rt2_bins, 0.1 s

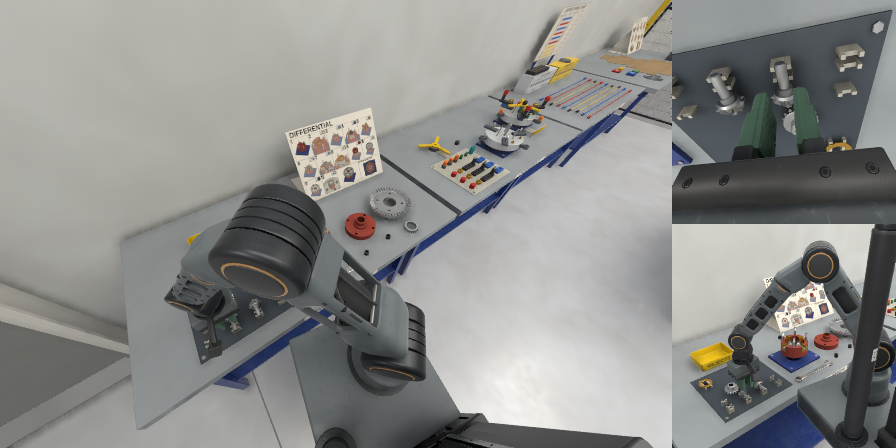R 298 338 933, 0 1 -100, -20 98 1, 20. Base. Camera 11 137 1564, 58 -25 -77, -39 -92 0

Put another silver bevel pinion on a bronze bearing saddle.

0 127 127 121 128 128 128 201 128 128 128
